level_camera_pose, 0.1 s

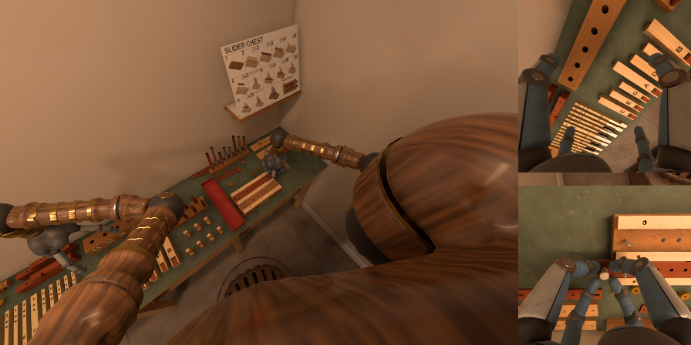R 91 882 594, -1 100 1, -99 -1 13, 31, tips 0 -25 179, 25 0 179, 0 25 179, -25 0 179. L -703 735 151, 0 100 0, 91 0 42, 195, tips 0 110 179, 110 0 179, 0 -110 179, -110 0 179. Base. Head -25 56. Camera 1716, 0 83 55, 100 0 0
R523720399499600501401499513031t500500500i500500500m500500500r500500500 L324684288500600500591500542195t500500500i500500500m500500500r500500500 B500500500 E500500

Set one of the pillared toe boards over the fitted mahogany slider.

R523715399499600501401499513031m500499500 E501500
